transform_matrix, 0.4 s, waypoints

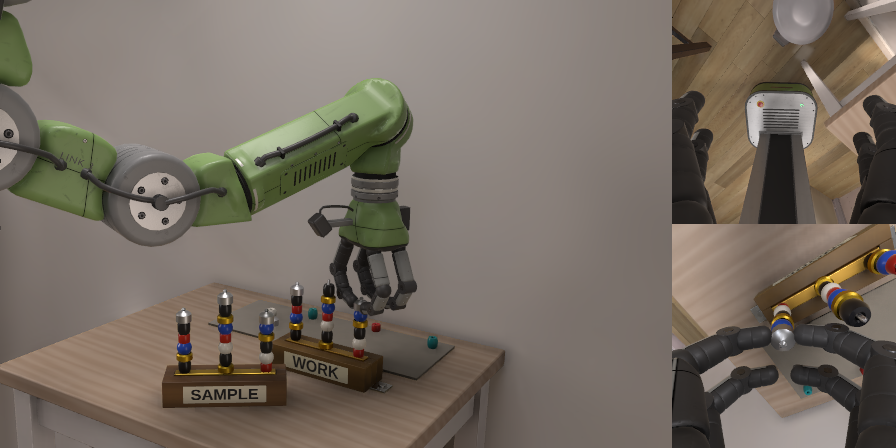R 248 -598 917, -1 0 -100, 94 35 -1, 14, tips 18 -16 130, 18 15 131, -18 13 129, -18 -13 129. L 459 -10 987, 0 0 -100, 0 -100 0, 126, tips 18 74 147, 18 -74 147, -18 -74 147, -18 74 147. Base. Camera -658 -377 1253, 96 -18 -23, -18 -98 3
right matrix: -0.347 0.938 -0.006 0.248 0.938 0.347 -0.004 -0.598 -0.002 -0.007 -1.000 0.917; gripper: 0.014; thumb: 0.018 -0.016 0.130; index: 0.018 0.015 0.131; middle: -0.018 0.013 0.129; ring: -0.018 -0.013 0.129
left matrix: 1.000 0.000 -0.002 0.459 0.000 -1.000 0.001 -0.010 -0.002 -0.001 -1.000 0.987; gripper: 0.126; thumb: 0.018 0.074 0.147; index: 0.018 -0.074 0.147; middle: -0.018 -0.074 0.147; ring: -0.018 0.074 0.147
base: 0.000 0.000 0.000

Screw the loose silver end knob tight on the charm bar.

right matrix: 0.313 0.950 -0.003 0.235 0.950 -0.313 -0.004 -0.598 -0.005 -0.002 -1.000 0.917; gripper: 0.000; thumb: 0.019 -0.005 0.125; index: 0.018 -0.002 0.122; middle: -0.018 0.000 0.123; ring: -0.018 0.000 0.123
left matrix: 1.000 0.000 -0.001 0.459 0.000 -1.000 0.002 -0.010 -0.001 -0.002 -1.000 0.987
